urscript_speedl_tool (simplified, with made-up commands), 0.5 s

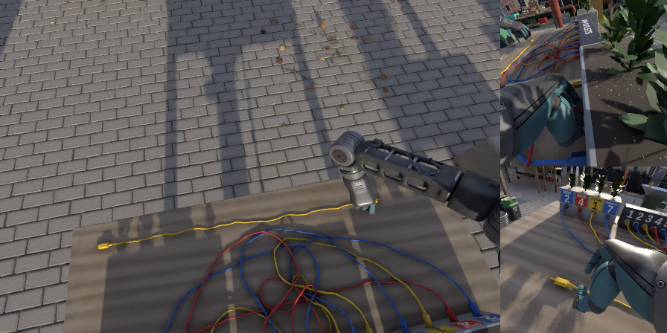R 363 746 216, 38 92 7, 16 1 -99, 14, tips 17 27 107, 17 68 108, 7 43 74, -10 40 66. L -161 769 -247, 14 93 -34, -91 -1 -41, 0, tips 11 -39 101, 18 -60 108, 7 -45 63, -10 -43 56. Base. Camera 794, 0 92 40, 100 0 0

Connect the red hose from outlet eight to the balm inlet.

right: speedl(in_tool([0.017, 0.010, 0.037, 0.00, 0.00, -0.01]), a=5)
right: rq_move(218)
right: set_thumb([0.000, 0.000, 0.000])
right: set_index([0.000, 0.000, 0.000])
right: set_middle([0.000, 0.000, 0.000])
right: set_ring([0.000, 0.000, 0.000])
left: speedl(in_tool([-0.030, -0.016, -0.018, 0.03, -0.01, -0.02]), a=5)
left: rq_move(255)
left: set_thumb([0.000, 0.000, 0.000])
left: set_index([0.000, 0.000, 0.000])
left: set_middle([0.000, 0.000, 0.000])
left: set_ring([0.000, 0.000, 0.000])
set_base([0.000, 0.000, 0.000])
